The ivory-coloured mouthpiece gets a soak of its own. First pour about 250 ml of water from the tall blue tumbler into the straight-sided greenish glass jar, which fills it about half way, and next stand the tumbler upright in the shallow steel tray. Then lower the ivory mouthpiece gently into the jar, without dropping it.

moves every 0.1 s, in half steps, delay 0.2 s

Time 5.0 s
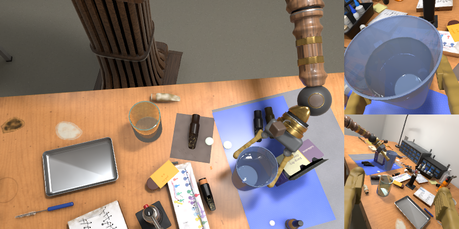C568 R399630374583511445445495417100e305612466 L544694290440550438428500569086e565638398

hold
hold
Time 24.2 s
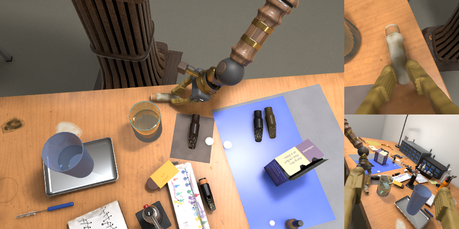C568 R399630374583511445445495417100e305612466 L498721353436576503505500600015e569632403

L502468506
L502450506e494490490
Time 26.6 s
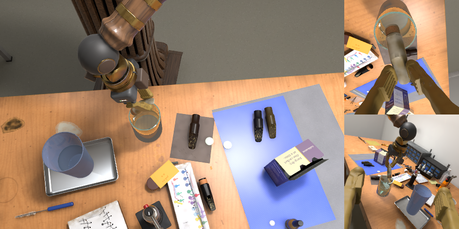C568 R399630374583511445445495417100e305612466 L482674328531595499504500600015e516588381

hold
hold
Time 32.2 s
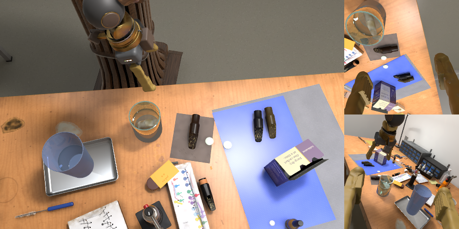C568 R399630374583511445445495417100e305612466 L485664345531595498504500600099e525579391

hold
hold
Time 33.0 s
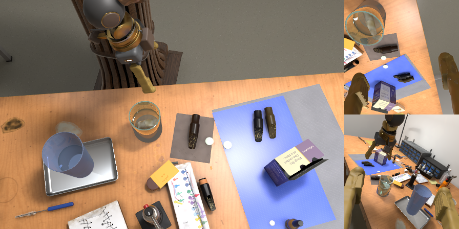C568 R399630374583511445445495417100e305612466 L485664345531595499504500600100e525579391

hold
hold
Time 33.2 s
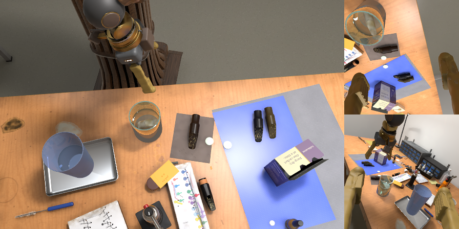C568 R399630374583511445445495417100e305612466 L485664345531595499504500600100e525579391

hold
hold
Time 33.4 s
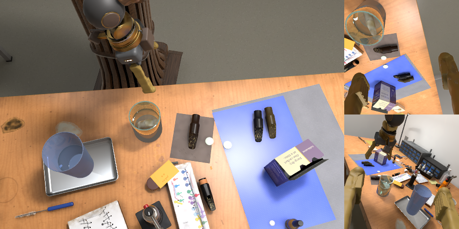C568 R399630374583511445445495417100e305612466 L485664345531595499504500600100e525579391

hold
hold
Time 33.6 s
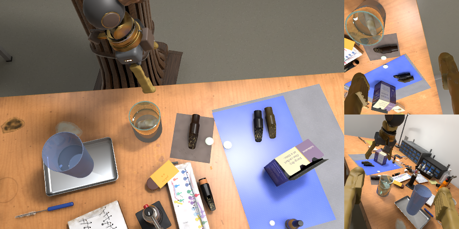C568 R399630374583511445445495417100e305612466 L485664345531595499504500600100e525579391

hold
hold
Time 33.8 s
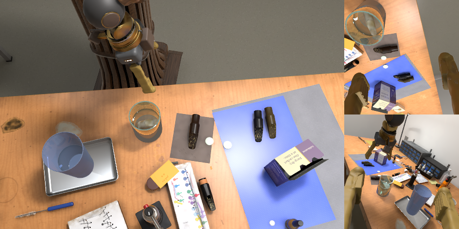C568 R399630374583511445445495417100e305612466 L485664345531595499504500600100e525579391

done
